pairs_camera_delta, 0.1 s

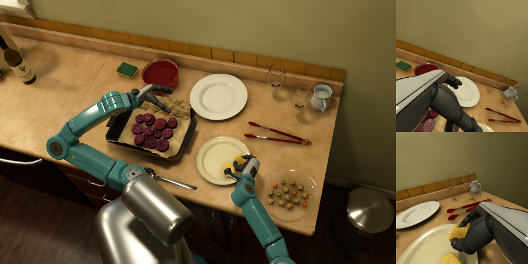R 168 112 1481, -36 -20 91, 83 -51 21, 14, tips 16 25 124, 16 65 125, 6 44 68. L -110 -120 1418, 90 32 30, -1 71 -70, 96, tips 15 12 123, 21 -106 124, 4 -106 125. Camera 1421, -12 -52 -84

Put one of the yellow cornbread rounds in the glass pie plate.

R: position x=+38 y=+28 z=-26 rotation rx=-0.1 ry=-0.5 rz=-0.8 grip=-4 thumb thumb_x=+0 thumb_y=+2 thumb_z=+0 index index_x=+1 index_y=-2 index_z=+0 middle middle_x=+0 middle_y=+0 middle_z=+0 | L: rotation rx=+0.0 ry=-0.1 rz=+0.0
